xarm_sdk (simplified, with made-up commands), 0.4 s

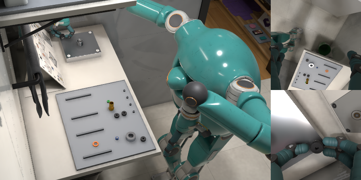R 458 -663 36, -1 -1 -100, 78 -63 0, 24, tips 0 -21 129, 12 20 131, -12 20 131. L 339 320 319, -1 0 -100, 96 26 -1, 126, tips 0 75 145, 12 -74 147, -12 -74 147. Base. Camera 849 885 1350, -33 -59 -74, -90 42 6
right.set_servo_cartesian([458.3, -662.6, 36.5, -179.9, 0.5, 50.9])
right.set_gripper_position(162)
right.move_thumb(0.0, -21.0, 129.1)
right.move_index(11.5, 20.3, 130.6)
right.move_middle(-11.5, 20.1, 130.5)
left.set_servo_cartesian([339.4, 319.8, 319.4, -179.4, -0.4, 105.3])
left.set_gripper_position(850)
left.move_thumb(0.0, 75.1, 145.4)
left.move_index(11.5, -74.0, 146.6)
left.move_middle(-11.5, -74.0, 146.6)
base.move(0.0, 0.0, 0.0)

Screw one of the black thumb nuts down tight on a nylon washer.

right.set_servo_cartesian([458.2, -663.2, 36.6, -179.8, 0.5, 53.3])
right.set_gripper_position(147)
right.move_thumb(0.0, -18.4, 129.1)
right.move_index(11.5, 18.3, 130.6)
right.move_middle(-11.5, 18.2, 130.5)
left.set_servo_cartesian([339.2, 319.8, 319.4, -179.4, -0.4, 105.3])
base.move(-0.2, -0.2, 0.0)
